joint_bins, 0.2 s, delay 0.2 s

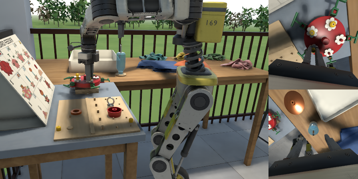R joints 128 61 -123 121 -74 83 -127, 368 -258 1047, 0 0 -100, 0 -100 0, 76. L joints 88 26 -107 90 -92 72 52, 459 95 881, 0 0 -100, -23 -97 0, 14. Torso joints 443. Base. Camera 157 1058 1163, 9 -94 -32, -99 -10 3

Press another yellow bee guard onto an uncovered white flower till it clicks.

128 128 128 128 128 128 128 176 128 128 128 128 128 128 128 0 128 128 128 128
